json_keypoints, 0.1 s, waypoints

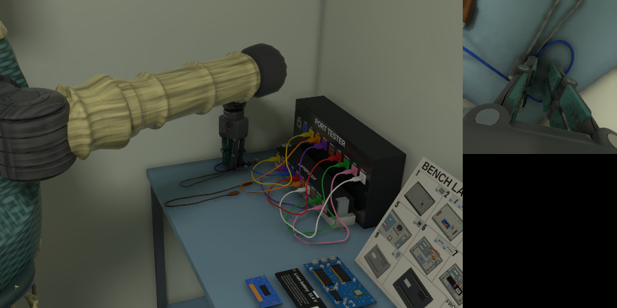R 911 -85 27, 0 0 -100, 17 98 0, 20. Base. Camera -471 -927 862, 76 47 -45, 53 -85 2
{"arm": {"points": [911.7, -85.4, 147.4, 907.7, -105.1, 27.4, 914.7, -65.7, 27.3]}, "base": [0.0, 0.0, 0.000]}

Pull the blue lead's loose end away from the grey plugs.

{"arm": {"points": [911.1, -85.7, 144.0, 907.8, -105.7, 24.0, 914.8, -66.2, 23.9]}, "base": [0.5, 0.0, 0.000]}
